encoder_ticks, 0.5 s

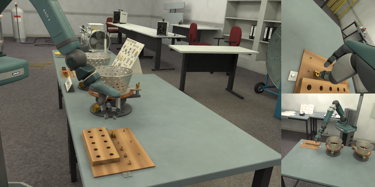R joints -12 37 113 -12 -11, 615 126 75, 10 -9 -99, 93 35 7, 5, tips 15 32 124, 16 61 126, 6 44 74. Torso joints 640. Base. Camera 1071 -599 459, -40 86 -32, 90 44 5
1913,2468,3339,1915,1925,5,15,32,124,16,61,126,6,44,74,640,0,0,2048

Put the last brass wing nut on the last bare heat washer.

1942,2512,3289,1912,1857,6,15,31,125,16,62,126,6,44,74,640,0,0,2048
